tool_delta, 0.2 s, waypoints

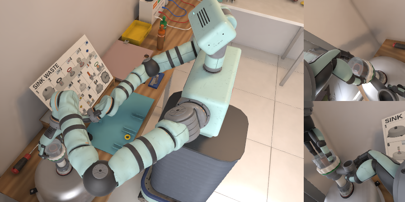R -281 832 477, -33 42 -84, -93 0 37, 24, tips 13 17 105, 18 53 106, 4 55 105. L -309 782 402, 0 100 0, 57 0 82, 55, tips 13 -6 105, 20 -73 105, 6 -73 105. Base. Camera 1839, 5 77 63, 100 -6 0

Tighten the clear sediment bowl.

R500500500500500500485t501513498i499491497m500497499 L500499500500500518485t501486500i499507500m500508499 B500500500
